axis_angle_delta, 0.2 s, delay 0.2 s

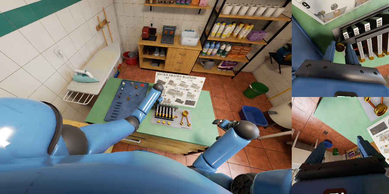R 389 -410 1106, 37 -23 -90, 53 85 1, 94. L 561 33 954, -1 0 -100, -51 -86 0, 32. Base. Camera 100 16 1718, 55 13 -82, 23 -97 0

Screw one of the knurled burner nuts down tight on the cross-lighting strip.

right position: 0.0 0.0 0.0
left position: 0.0 0.0 0.0; rotation: 0.03 0.23 0.97 0.1; gripper: 0.0
base: 0.0 0.0 0.0
